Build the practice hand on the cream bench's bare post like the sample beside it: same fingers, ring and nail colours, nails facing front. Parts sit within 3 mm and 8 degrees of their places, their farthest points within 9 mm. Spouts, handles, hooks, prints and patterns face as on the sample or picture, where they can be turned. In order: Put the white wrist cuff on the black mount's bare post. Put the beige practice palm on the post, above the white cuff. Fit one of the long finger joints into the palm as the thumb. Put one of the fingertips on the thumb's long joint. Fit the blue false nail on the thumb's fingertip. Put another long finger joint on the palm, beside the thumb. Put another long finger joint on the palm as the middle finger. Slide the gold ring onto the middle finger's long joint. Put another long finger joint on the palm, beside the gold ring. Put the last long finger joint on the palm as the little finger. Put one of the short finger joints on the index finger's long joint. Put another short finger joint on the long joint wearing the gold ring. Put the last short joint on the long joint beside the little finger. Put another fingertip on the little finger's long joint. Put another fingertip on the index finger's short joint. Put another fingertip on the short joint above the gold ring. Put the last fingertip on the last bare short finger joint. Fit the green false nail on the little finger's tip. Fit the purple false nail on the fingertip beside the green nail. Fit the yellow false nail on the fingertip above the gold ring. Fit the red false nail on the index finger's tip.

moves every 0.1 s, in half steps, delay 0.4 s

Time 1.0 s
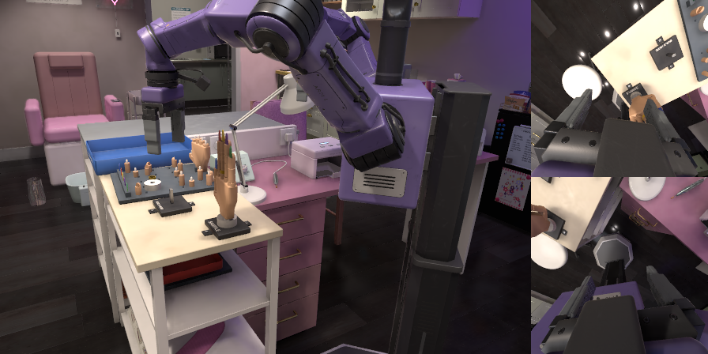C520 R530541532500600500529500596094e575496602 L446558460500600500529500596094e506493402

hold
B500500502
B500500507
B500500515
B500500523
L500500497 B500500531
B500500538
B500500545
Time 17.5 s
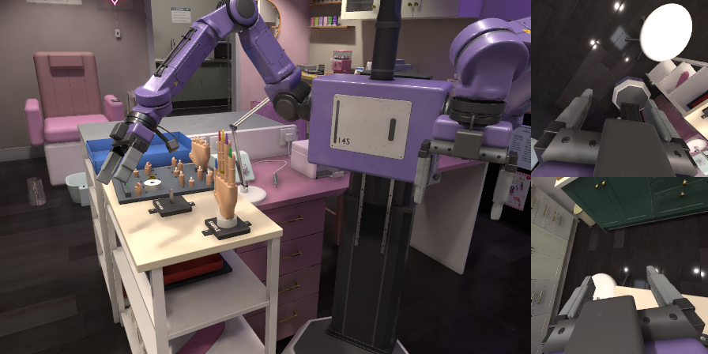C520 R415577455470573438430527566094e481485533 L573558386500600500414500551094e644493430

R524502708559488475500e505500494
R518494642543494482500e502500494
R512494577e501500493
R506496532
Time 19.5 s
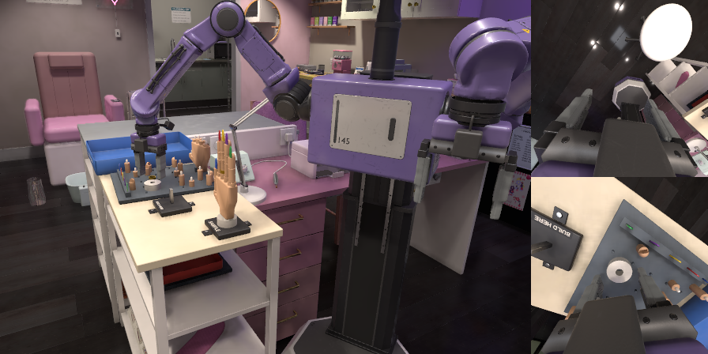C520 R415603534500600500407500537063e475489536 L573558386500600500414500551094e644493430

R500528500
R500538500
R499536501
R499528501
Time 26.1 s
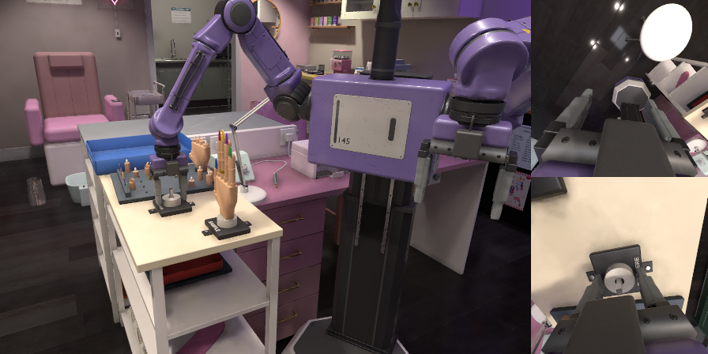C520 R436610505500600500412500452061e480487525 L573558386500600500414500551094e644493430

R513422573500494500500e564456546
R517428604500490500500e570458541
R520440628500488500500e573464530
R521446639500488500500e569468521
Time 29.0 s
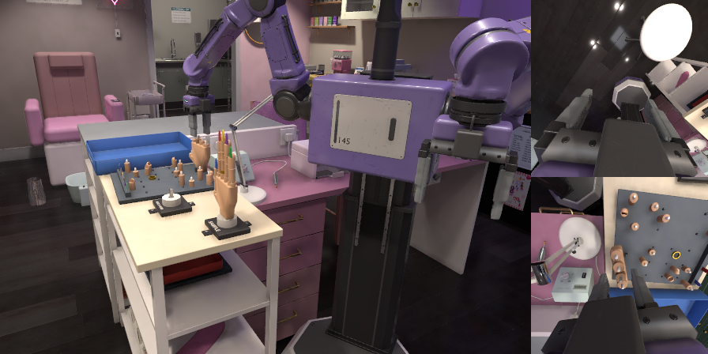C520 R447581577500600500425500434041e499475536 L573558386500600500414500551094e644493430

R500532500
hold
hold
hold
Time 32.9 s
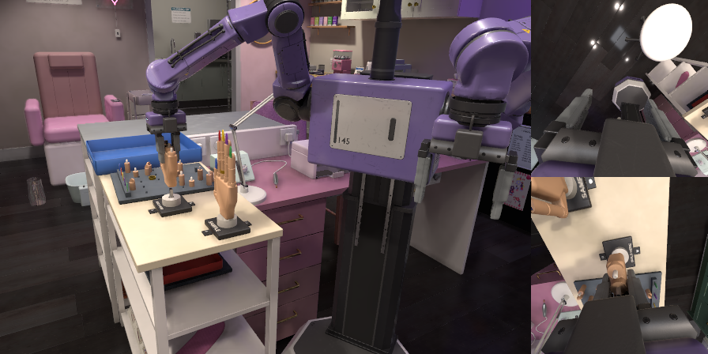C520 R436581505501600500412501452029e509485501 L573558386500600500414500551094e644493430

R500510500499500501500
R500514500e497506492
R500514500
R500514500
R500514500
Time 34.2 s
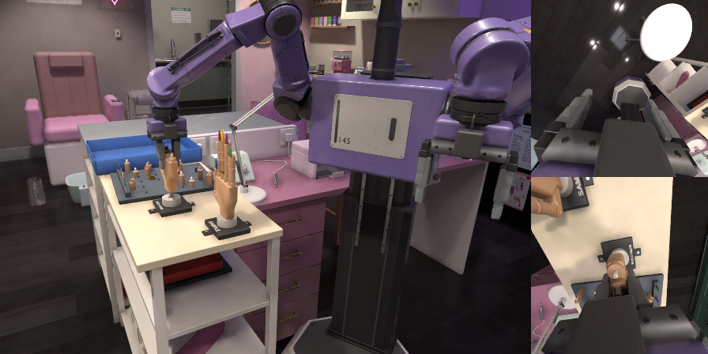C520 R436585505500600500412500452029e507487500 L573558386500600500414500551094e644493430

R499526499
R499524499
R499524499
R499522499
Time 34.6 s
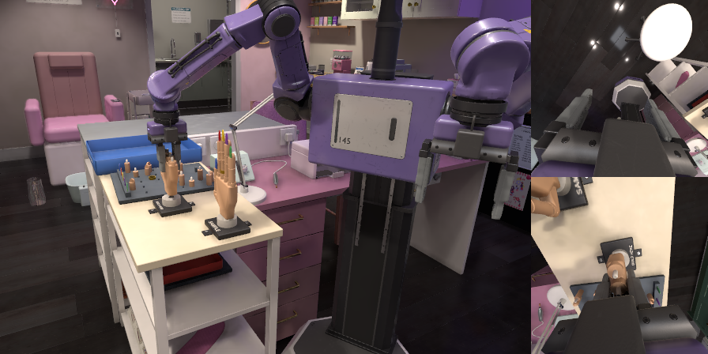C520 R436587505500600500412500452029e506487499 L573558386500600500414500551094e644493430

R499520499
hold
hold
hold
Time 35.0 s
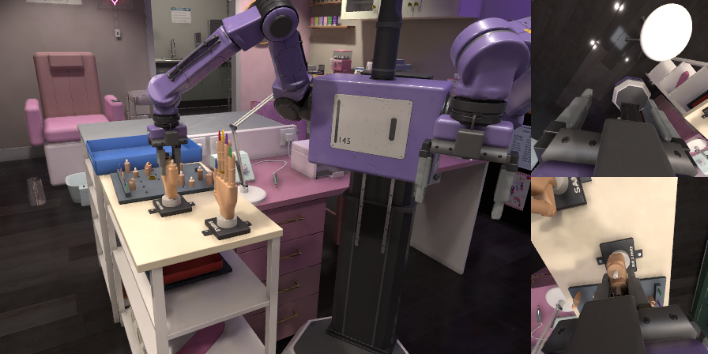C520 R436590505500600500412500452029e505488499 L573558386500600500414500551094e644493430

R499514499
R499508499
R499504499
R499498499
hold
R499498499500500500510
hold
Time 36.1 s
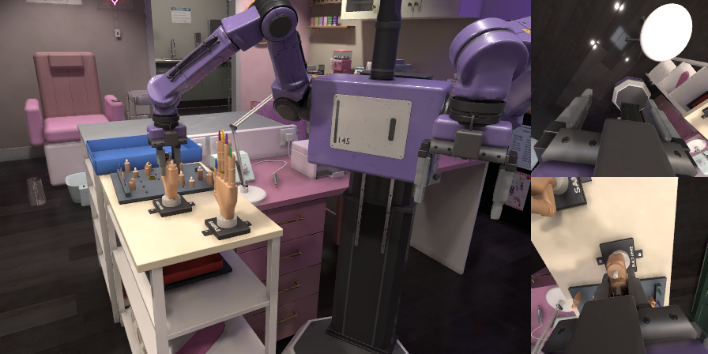C520 R436590505500600500412500452031e505488499 L573558386500600500414500551094e644493430

R501468501e517494502
R500440503e529486510
R500416508e537478519
R500414530e533476526
R500426554e523476531
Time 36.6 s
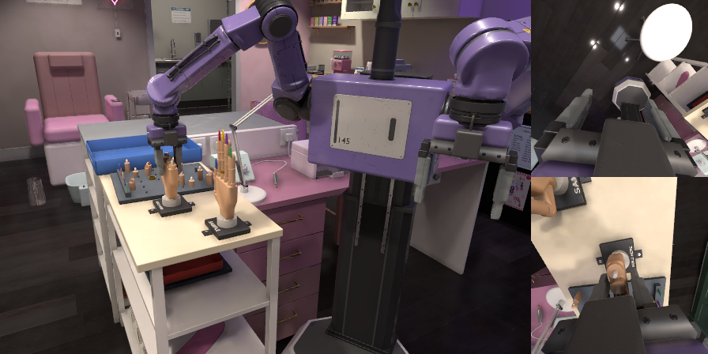C520 R436589505500600500412500452039e506488499 L573558386500600500414500551094e644493430

R499460582e502478534
R499492603500500500490e484482534
R499530609e464488532
R501558608e448496529
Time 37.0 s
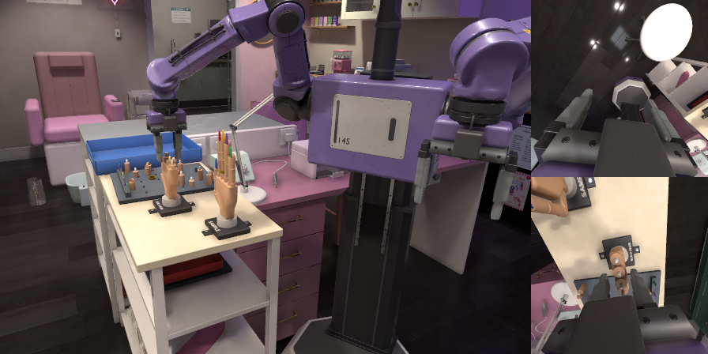C520 R436578507500600500412500452039e511485502 L573558386500600500414500551094e644493430

R500580602e435504528
R501592595e424510529
R501594584e420514530
R500590572e424516531
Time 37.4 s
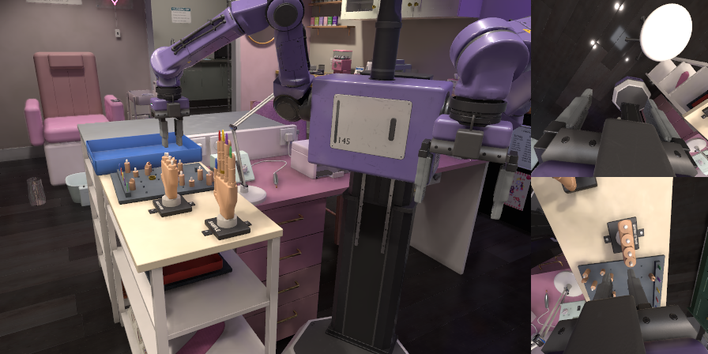C520 R436574521500600500412500452029e509482507 L573558386500600500414500551094e644493430

R500572551e441516525
R502552531e458514517
R502530515
hold
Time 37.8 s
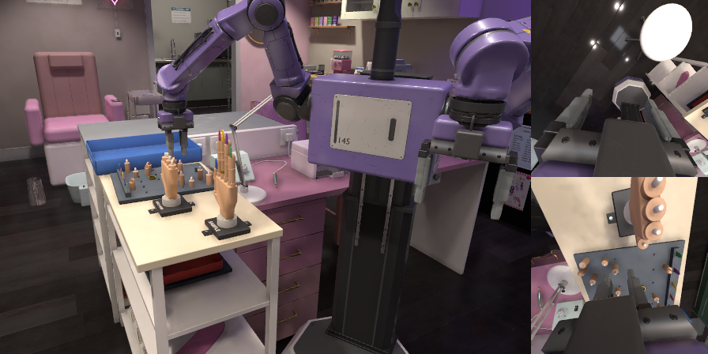C520 R436587536500600499412500452029e498482512 L573558386500600500414500551094e644493430

hold
hold
hold
R500510500
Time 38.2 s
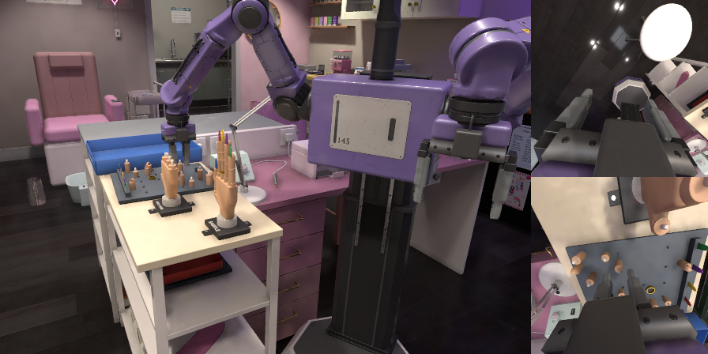C520 R436597542500600500412500452029e490484515 L572558386500600500414500551094e644493430

R500522500
R500540500
R500554500499502499500
R500552500
R500540500
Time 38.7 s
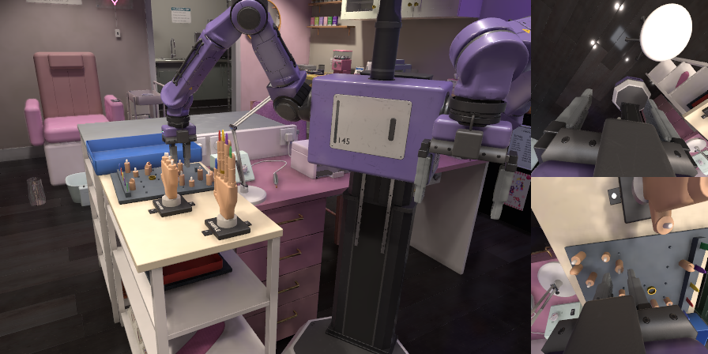C520 R436598543500600500412500452029e490485515 L573558386500600500414500551094e644493430

R500524500500500500500
hold
hold
hold
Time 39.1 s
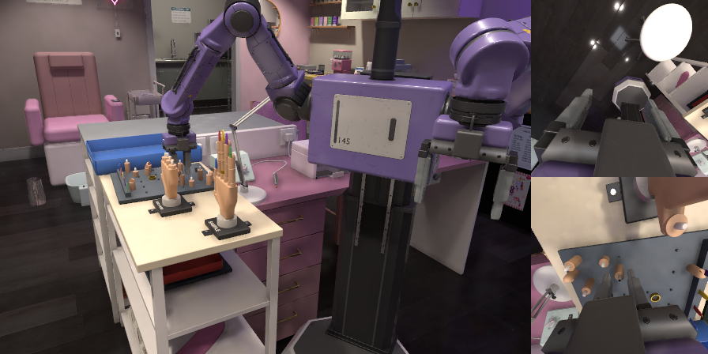C520 R436605543500600500412500453029e485487517 L573558386500600500414500551094e644493430

hold
R500500500500500500471
hold
hold
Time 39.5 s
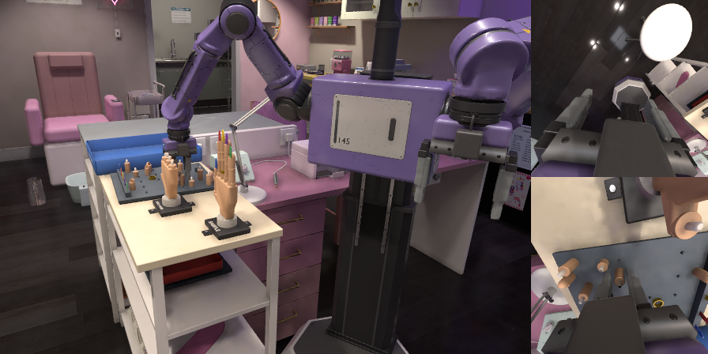C520 R436608543500600500412500453029e482488518 L573558386500600500414500551094e644493430

hold
R500494500
R500484500e512496489
R497464492
R492438476
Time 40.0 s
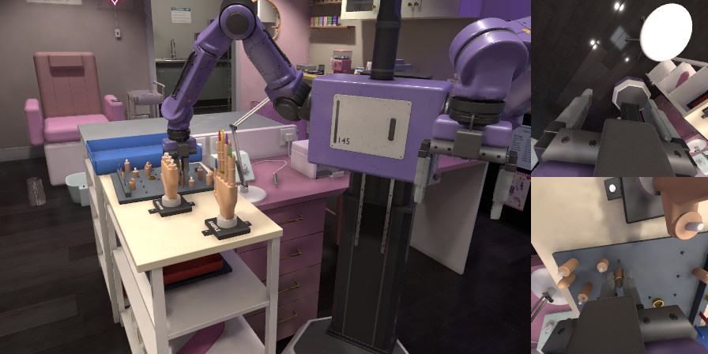C520 R436608543500600500412500453016e482488518 L573558386500600500414500551094e644493430

R486416453
R479404428e568484456
R473402409e567490455
R471406400e558496458
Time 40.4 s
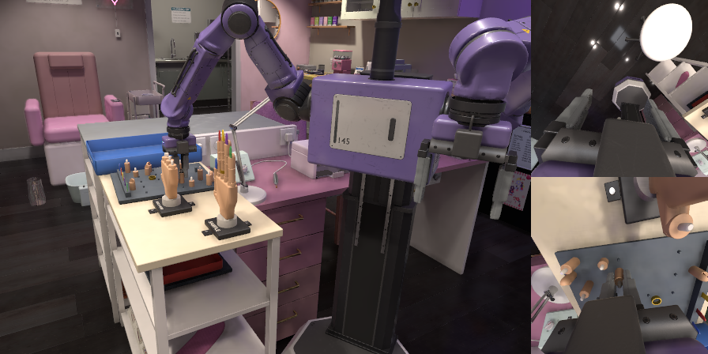C520 R435605542500600500412500453016e484488517 L572558386500600500414500551094e644493430

R472424408
R477450426
R484476451
R491498474
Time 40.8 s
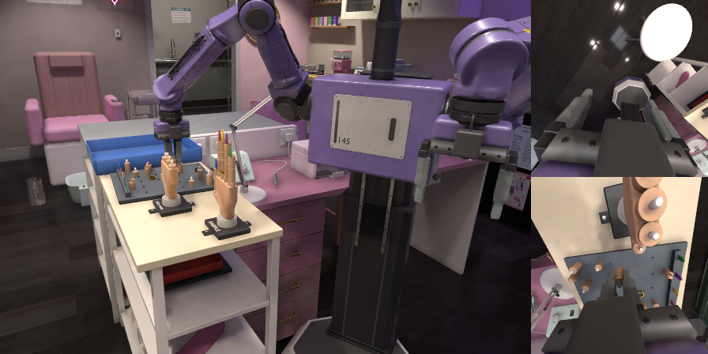C520 R432590531500600500412500453016e494485511 L573558386500600500414500551094e644493430

R497506489
hold
hold
hold
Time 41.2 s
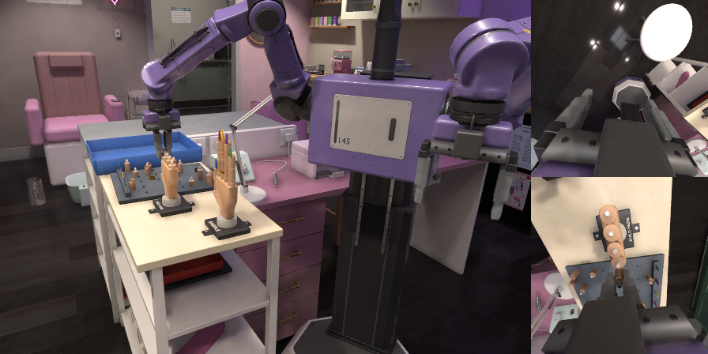C520 R429582520500600500412500453016e500485507 L573558386500600500414500551094e644493430

hold
R500510500
R501518501
R501526501
R501528501499500501500
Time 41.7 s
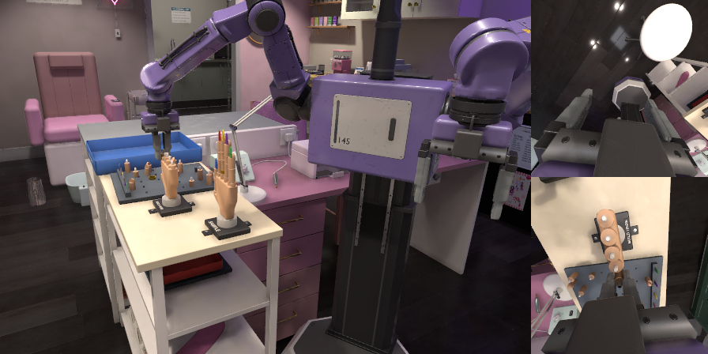C520 R428583519500600500412500453016e499485506 L573558386500600500414500551094e644493430

R499530501
R499530501497500500500
R499530501497500497500e477510501
R499538501496500496500e473512503
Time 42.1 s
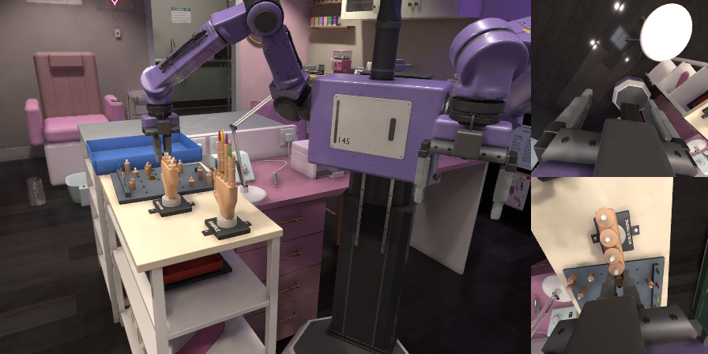C520 R429586519500600500412500453016e498486506 L573558386500600500414500551094e644493430

R499540501495500493500e470514503
R499542501
R500540500497500495500
R500536500
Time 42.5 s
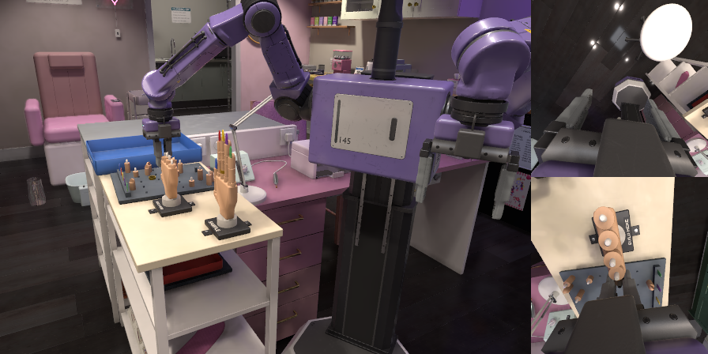C520 R428589519499600498412499453016e496486507 L573558386500600500414500551094e644493430

R500524500
R500514500
R500506500
R500500500
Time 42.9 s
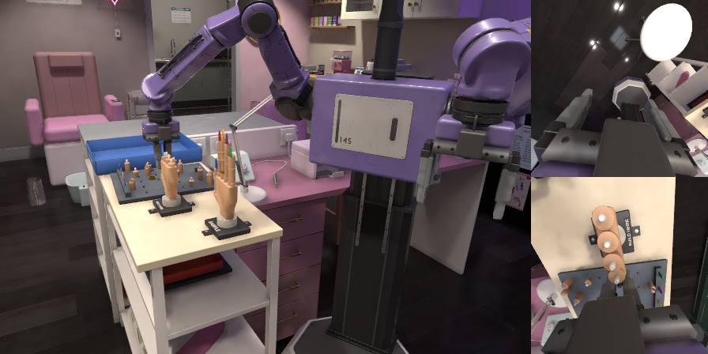C520 R428591520501600496412499453016e493487508 L574558386500600500414500551094e644493430

R500498500
hold
hold
hold
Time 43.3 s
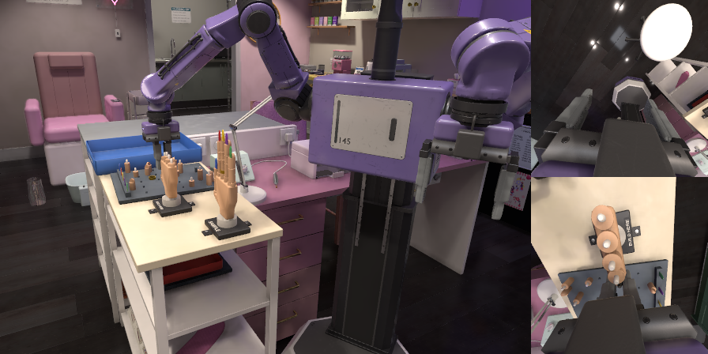C520 R428591520502600496412499453016e493487508 L573558386500600500414500551094e644493430

R500498500500500500514
hold
hold
hold
R500498500
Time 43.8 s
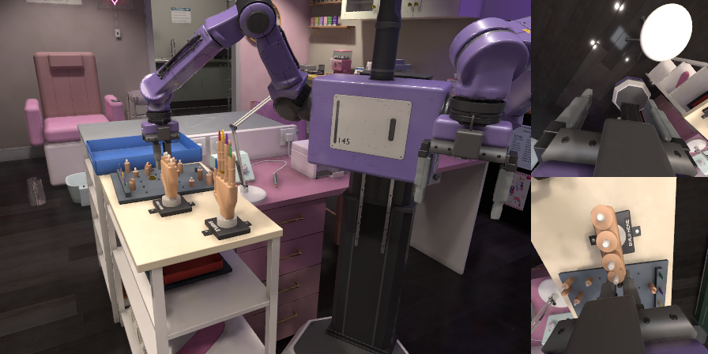C520 R428591520502600496412500453016e494486508 L573558386500600500414500551094e644493430

R500486500
R500468503
R499448516
R498438536500502500500e521482516
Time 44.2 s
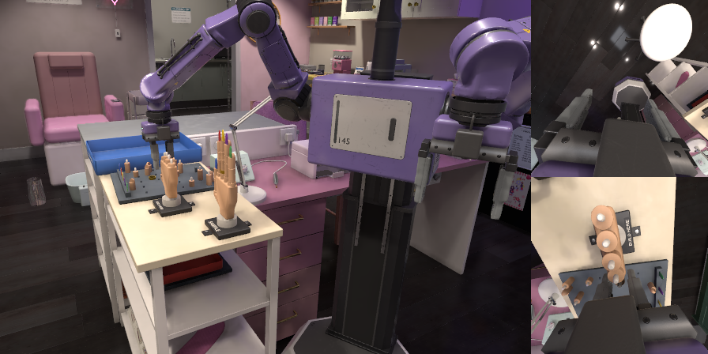C520 R428590520502600496412500453030e494486508 L573558386500600500414500551094e644493430

R494448567500504500500e506484524
R490468598503506500500e488490532
R486496621503508500500e466496542
R484518633503508500500e450502547
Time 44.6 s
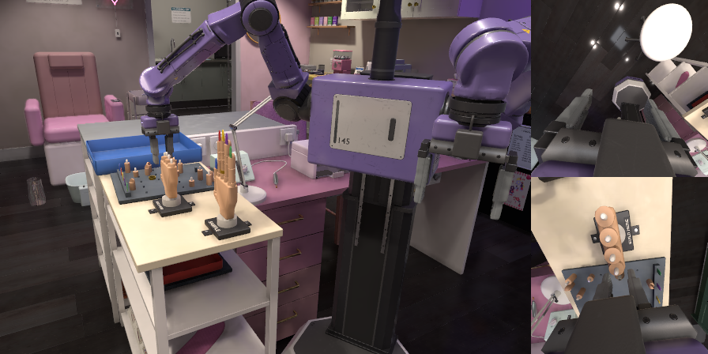C520 R428585521502600496412500453030e496485509 L573558386500600500414500551094e644493430

R485534637503510500500e441508552
R487544638504510501500e437514556
R487548638503510503500e433518561
R487550638503508503500
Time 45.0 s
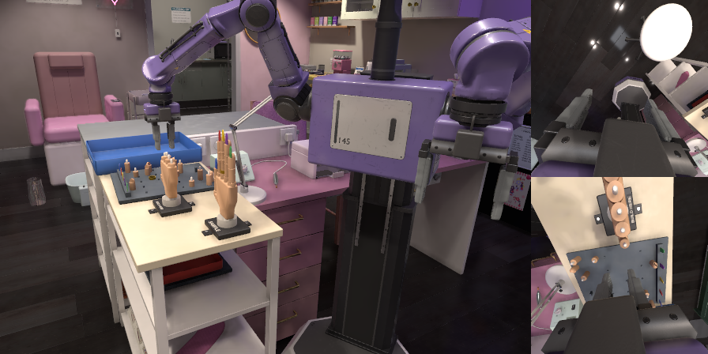C520 R426580535502600497410500456030e495483514 L573558386500600500414500551094e644493430

R485552637503508503500
R485552634504508501500
R487554623504508501500
R489552608504508501500
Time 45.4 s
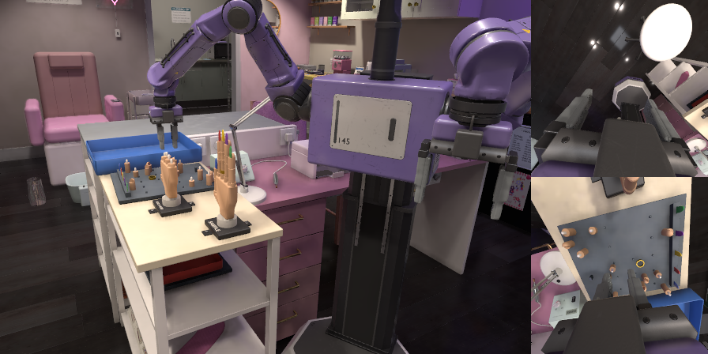C520 R424587557501600498408500460030e485485523 L573558386500600500414500551094e644493430

R493546577e461534543
R494534548
R499522523
R499510510
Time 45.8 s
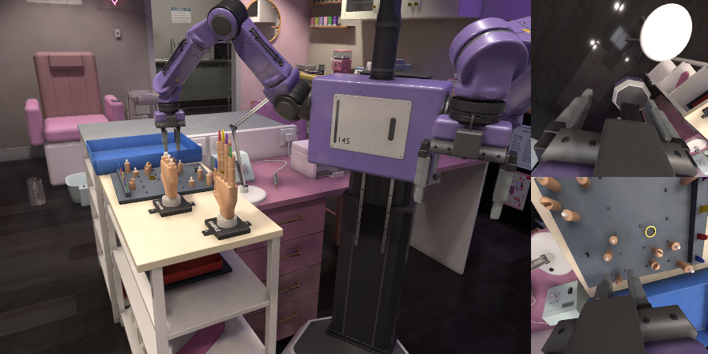C520 R422595578501600499407501464030e475489535 L573558386500600500414500551094e644493430

hold
hold
hold
R499510499
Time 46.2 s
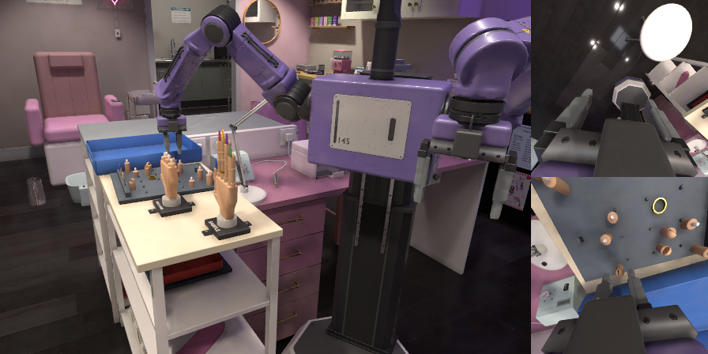C520 R421600585501600499406501466030e470494541 L572558386500600500414500551094e644493430

R499520499501502501500
R499538499
R500550500
R500548500
R500538500
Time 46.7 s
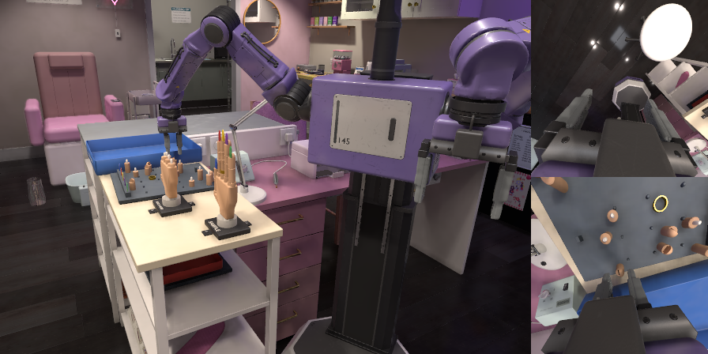C520 R421601586500600500406500466030e469494541 L573558386500600500414500551094e644493430

R500522500
R500510500500500500470
hold
hold
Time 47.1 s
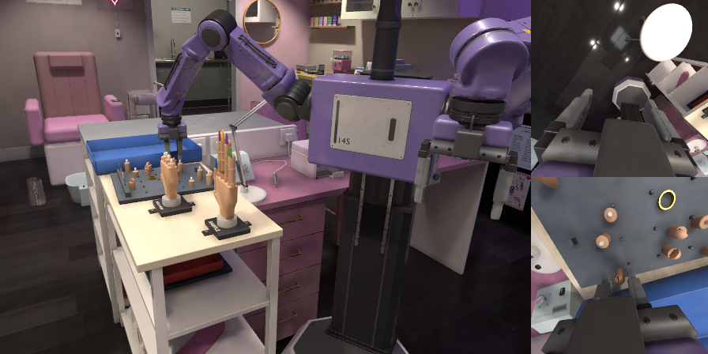C520 R421607586500600500406500467030e467497543 L573558386500600500414500551094e644493430

hold
R500498500
R501490499
R500478497500504500500
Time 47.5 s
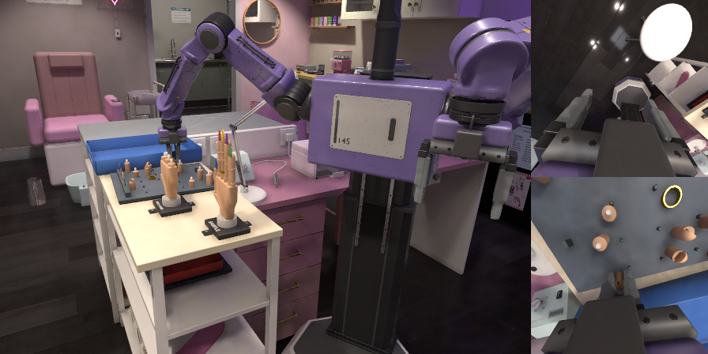C520 R421610586500600500406500467016e466498544 L573558386500600500414500551094e644493430

R502450491500518500500
R502422483499536501500e529470456
R504394471500560500500
R505376464499580499500
R506366457499592499500
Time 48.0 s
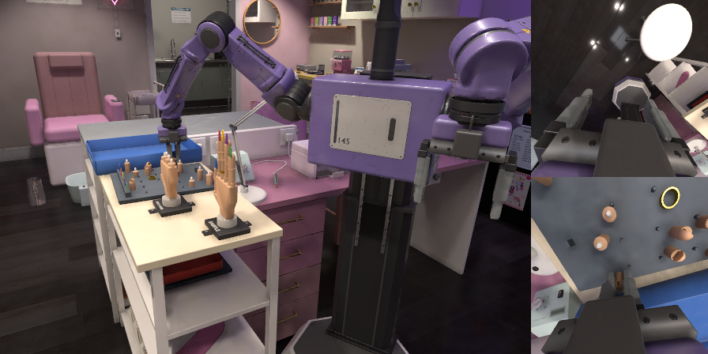C520 R421608586500600500405500468016e466497543 L572558386500600500414500551094e644493430

R506364454499598499500
R506362454497600497500e553476432
R506362454497602497500
R506362454498602496500
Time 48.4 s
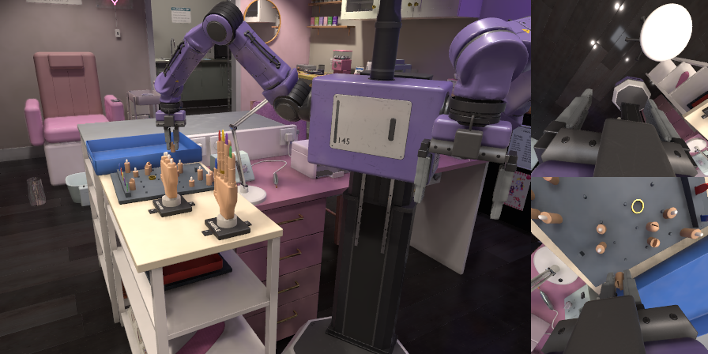C520 R421592581500600500400500500016e472492535 L573558386500600500414500551094e643493430

R504364450498602496500
R505372446498602496500e543488461
R508386437498602496500e540492458
R511416416498602496500e541500448
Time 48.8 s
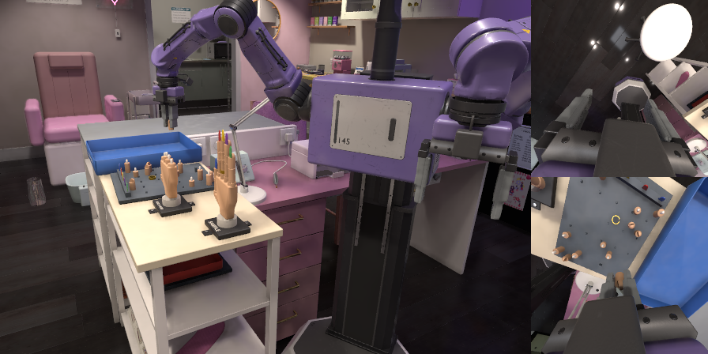C520 R422571574500600499414500552016e481487524 L573558386500600500414500551094e643493430

R511446395498602496500e545506438
R512476375498602496500e547514429
R513498367498602496500e547522426
R514528373500602494500e541530427
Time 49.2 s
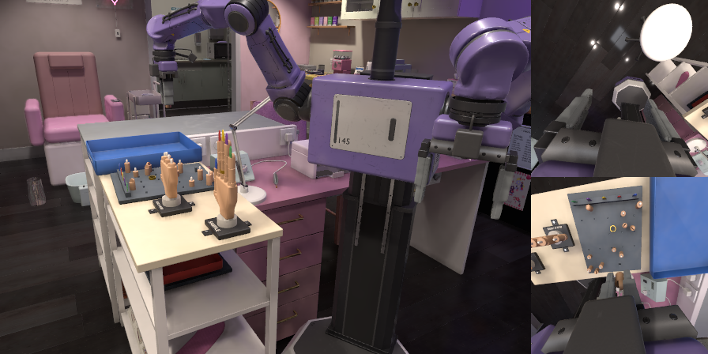C520 R423551565501600498455502589016e488485517 L573558386500600500414500551094e643493430

R513554383500602494500e533536430
R512582396500602494500e523544435
R510600407498602496500e518548438
R509610414500598497500e512550444
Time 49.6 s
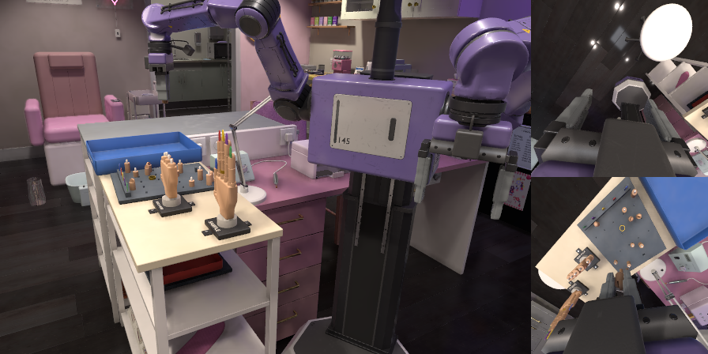C520 R425547547501600498508502600016e495487506 L573558386500600500414500551094e644493430

R508608424500592497500e510548450
R508596440500574497500e505542459
R506580457500554497500e500536470
R503556476499532499500
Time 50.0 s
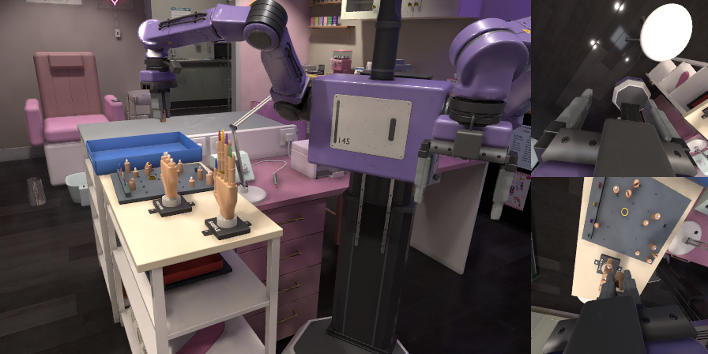C520 R427559530502600497560501580016e500493495 L573558386500600500414500551094e644493430

R502536489
R501518496
hold
hold
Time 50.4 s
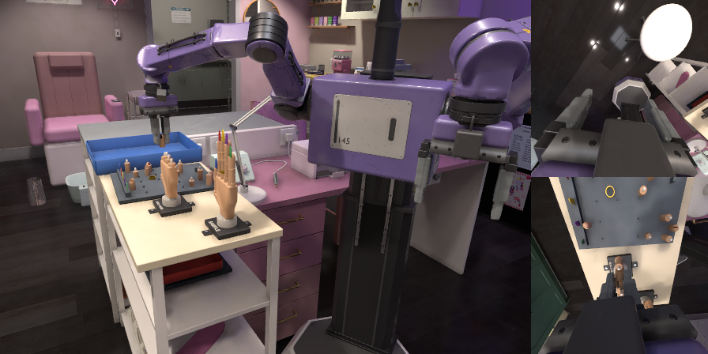C520 R428574521503600496586500551016e501500488 L573558386500600500414500551094e644493430

hold
R499508501
R500516503
R500524503
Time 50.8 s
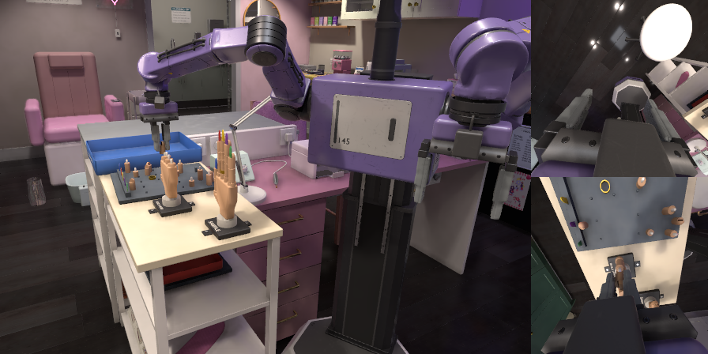C520 R428577520502600495588500547016e500502487 L573558386500600500414500551094e644493430

R501528501
R500528500
R500528500
R500530500
R500536500e490520491
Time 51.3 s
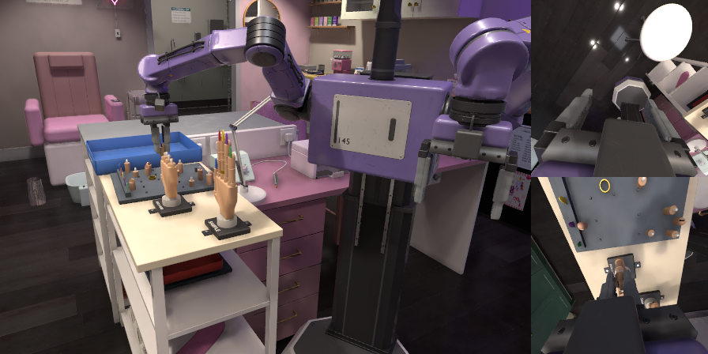C520 R428579520503600495588500547016e500503487 L573558386500600500414500551094e644493430

R499540499
R499542499
hold
hold
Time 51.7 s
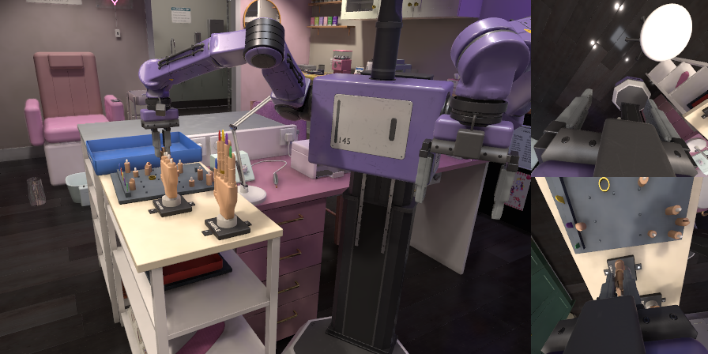C520 R428582520502600495588501547016e499503487 L573558386500600500414500551094e644493430

R497528500
R497518500
R497508500
R499502499
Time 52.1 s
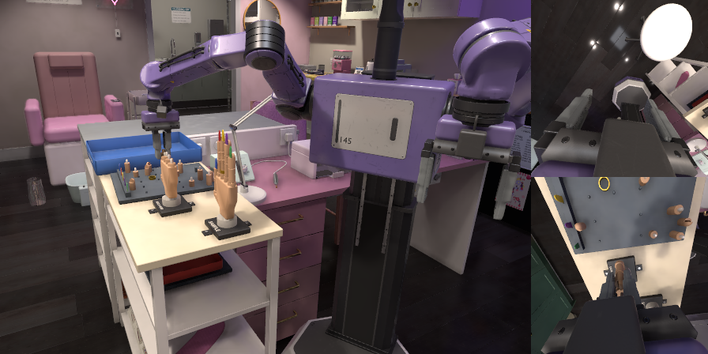C520 R428583520501600495588502547016e498505486 L574558386500600500414500551094e644493430

R499500499
hold
hold
hold
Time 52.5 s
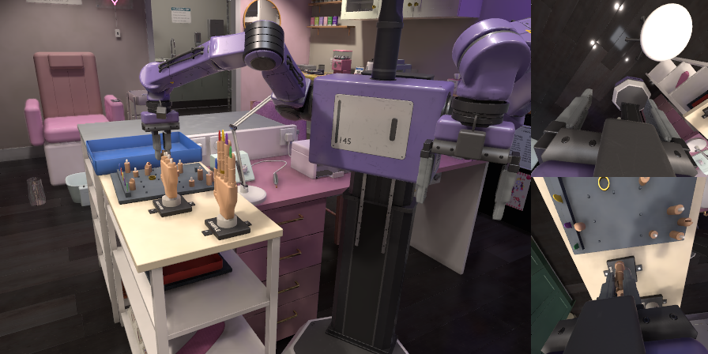C520 R428584520502600495588501547016e498505486 L573558386500600500414500551094e644493430

R500506500
R500512500
R500522500
R500530500
R499536499
